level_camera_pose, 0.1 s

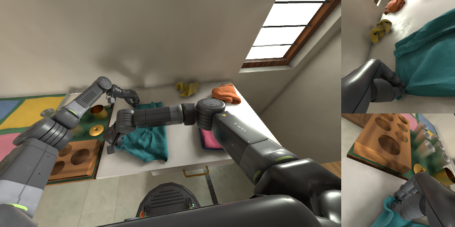R -257 534 245, 3 100 0, -98 3 17, 0, tips 16 39 125, 22 51 126, 5 49 126, -13 47 121, -28 49 109. L -224 533 504, 6 100 3, -90 7 -44, 0, tips 15 -42 125, 22 -52 126, 4 -50 126, -12 -47 122, -28 -49 109. Base. Head -8 48. Camera 1380, 1 77 64, 100 -1 0
R436634311503600500402503517000t500500500i500500500m500500500r500500500l500500500 L444633376506600503410507456000t500500500i500500500m500500500r500500500l500500500 B500500500 E500500

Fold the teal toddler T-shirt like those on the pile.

R436632311503600499402503517000t505543474i496476487m500486492 Lt507453472i495528485m501515492
